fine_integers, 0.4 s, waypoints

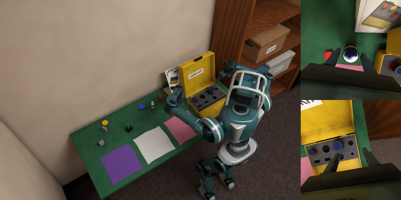R 468 -288 204, 31 -1 -95, -1 -100 1, 70. L 556 111 57, 11 -1 -99, -24 -97 -1, 62. Base. Camera -551 927 1764, 57 -29 -77, -52 -85 -7
46765,-28835,20450,30945,-105,4925,6991,55573,11077,5692,31140,-3737,1707,6212,0,0,0

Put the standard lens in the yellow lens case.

46774,-28836,20450,30945,-107,4923,6991,55645,11095,5218,31147,-3745,1741,6212,0,12,0
